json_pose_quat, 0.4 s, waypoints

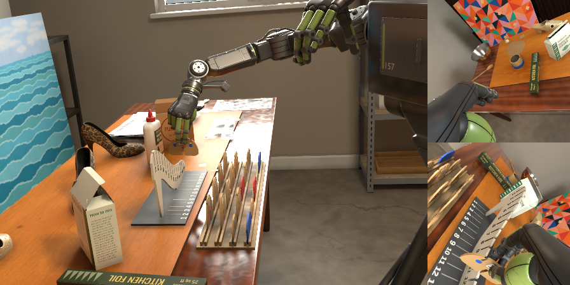R 520 -480 162, 22 -7 -97, 61 79 8, 0, tips 15 40 125, 24 54 126, 6 55 125, -10 43 56, -22 42 51. L 443 183 484, 0 0 -100, -100 0 0, 96, tips 15 12 123, 21 -106 124, 4 -106 125, -13 -107 122, -28 -104 102. Base. Camera 967 943 625, -34 -89 -31, -92 38 -8
{"right": {"position": [0.520, -0.480, 0.162], "rotation": [0.115, 0.328, 0.938, 0.004], "gripper": 0.000, "thumb": [0.015, 0.040, 0.125], "index": [0.024, 0.054, 0.126], "middle": [0.006, 0.055, 0.125], "ring": [-0.010, 0.043, 0.056], "little": [-0.022, 0.042, 0.051]}, "left": {"position": [0.443, 0.183, 0.484], "rotation": [0.000, 0.707, -0.707, -0.001], "gripper": 0.096, "thumb": [0.015, 0.012, 0.123], "index": [0.021, -0.106, 0.124], "middle": [0.004, -0.106, 0.125], "ring": [-0.013, -0.107, 0.122], "little": [-0.028, -0.104, 0.102]}, "base": [0.000, 0.000, 0.000]}

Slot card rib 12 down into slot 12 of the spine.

{"right": {"position": [0.539, -0.490, 0.152], "rotation": [0.115, 0.264, 0.958, 0.010], "thumb": [0.016, 0.053, 0.120], "index": [0.022, 0.048, 0.123], "middle": [0.006, 0.050, 0.123], "ring": [-0.011, 0.043, 0.056], "little": [-0.021, 0.041, 0.052]}, "left": {"position": [0.444, 0.183, 0.484], "rotation": [0.001, 0.707, -0.707, -0.001]}}
